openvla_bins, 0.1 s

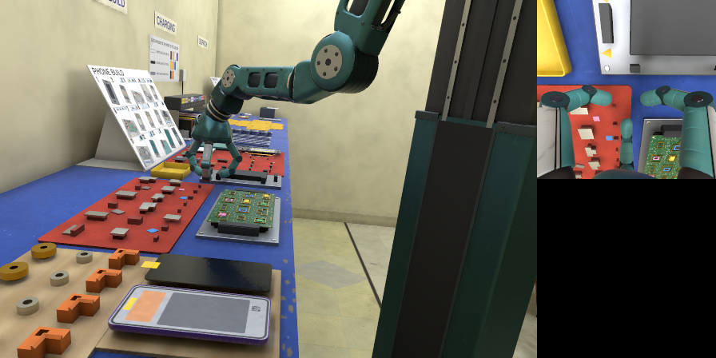R -140 -1 894, -8 96 25, 84 20 -50, 45, tips 0 -31 137, 26 15 137, -26 15 137. Base. Camera 262, 9 -96 -25

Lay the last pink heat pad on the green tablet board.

127 128 127 128 127 128 72 128 129 128 126 126 128 130 126 128 128 128 128
